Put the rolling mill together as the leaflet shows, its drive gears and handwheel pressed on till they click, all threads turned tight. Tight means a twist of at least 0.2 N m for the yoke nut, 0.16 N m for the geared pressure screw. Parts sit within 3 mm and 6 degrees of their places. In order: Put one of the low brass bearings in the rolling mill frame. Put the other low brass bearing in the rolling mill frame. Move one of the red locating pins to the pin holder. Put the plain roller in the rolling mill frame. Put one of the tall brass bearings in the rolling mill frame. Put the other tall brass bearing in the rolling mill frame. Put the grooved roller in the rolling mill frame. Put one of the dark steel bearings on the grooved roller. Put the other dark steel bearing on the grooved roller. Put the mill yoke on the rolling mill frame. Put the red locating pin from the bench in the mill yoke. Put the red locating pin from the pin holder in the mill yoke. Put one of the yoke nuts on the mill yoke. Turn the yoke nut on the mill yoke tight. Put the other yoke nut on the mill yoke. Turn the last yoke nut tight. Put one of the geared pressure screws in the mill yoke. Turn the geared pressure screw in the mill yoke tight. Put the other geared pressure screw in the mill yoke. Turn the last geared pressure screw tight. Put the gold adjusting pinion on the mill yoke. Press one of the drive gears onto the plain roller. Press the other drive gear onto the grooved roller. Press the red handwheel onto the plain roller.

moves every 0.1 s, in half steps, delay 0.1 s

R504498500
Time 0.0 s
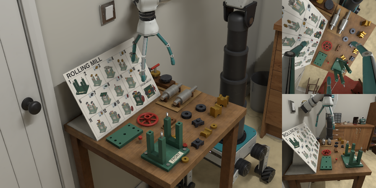C533 R496681577500600500571500429175t500404700i583548700m417548700e496642662

B499502498
B498507492
B496515484
B493522476
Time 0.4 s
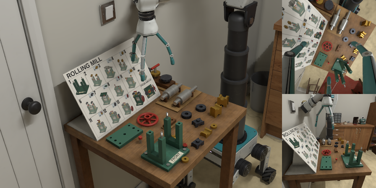C533 R496681578501600500569499428175t500404700i583548700m417548700e499642663

B491530468
B490536460
B488542453
B487548447
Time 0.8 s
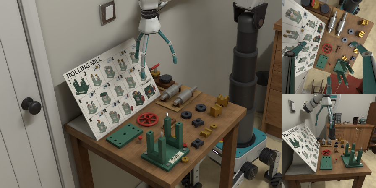C533 R499681582500600500562500421175t500404700i583548700m417548700e507642665

B486553441
B485558435
B484562431
B483565428
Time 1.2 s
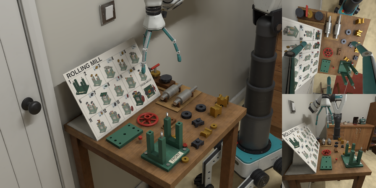C533 R504681592500600500544500410175t500404700i583548700m417548700e532642671

B483567426
B482569424
B482570422
B482570422
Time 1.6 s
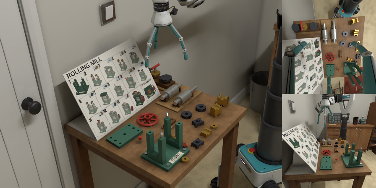C533 R512681600500600500522500403175t500404700i583548700m417548700e557642672

B483569424
B483568426
B484565428
B484562431
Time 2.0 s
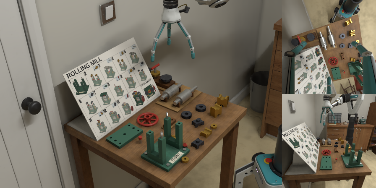C533 R521681606500600500503500400175t500404700i583548700m417548700e576642669

B485558436
B486553441
B487548446
B488542453
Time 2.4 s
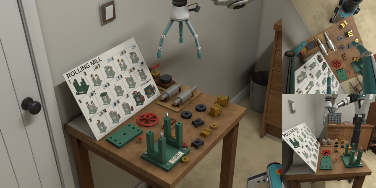C533 R530681610500600500482500402175t500404700i583548700m417548700e601642659

B490536460
B492529467
B493522475
B495515484
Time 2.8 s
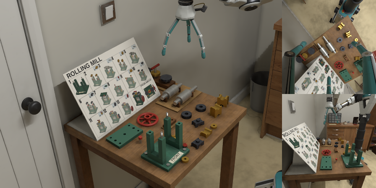C533 R535681611500600500472500404175t500404700i583548700m417548700e611642653

B498508492
B501505497
B504510500
R502498502 B507520501
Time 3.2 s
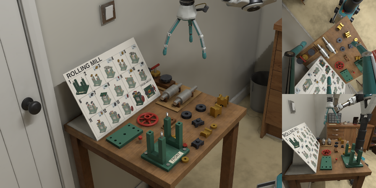C533 R536681611500600500471500404175t500404700i583548700m417548700e612642652

B511531500
B515540500
B518548500
B520554501
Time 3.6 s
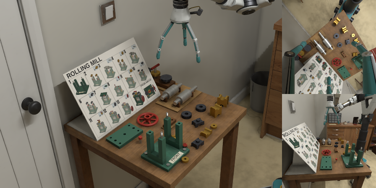C533 R525681597500600499471499404175t500404700i583548700m417548700e599642635

B521559501
B522561500
B523562500
B524562500
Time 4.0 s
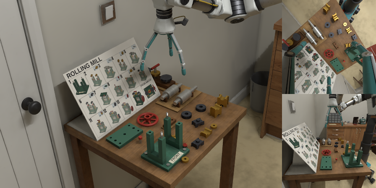C533 R508681574500600500471500404175t500404700i583548700m417548700e583642614

B523561501
B521557501
B519552500
B517546500
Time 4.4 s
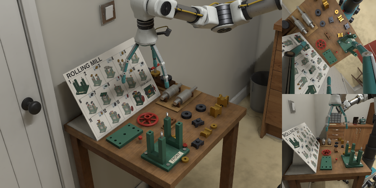C533 R492681552500600500471500404175t500404700i583548700m417548700e567642593

B514538500
B511529500
B507519500
B503509500
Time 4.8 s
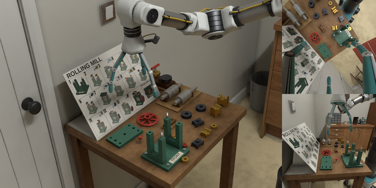C533 R483681541500600500471500404175t500404700i583548700m417548700e559642583

hold
hold
hold
hold
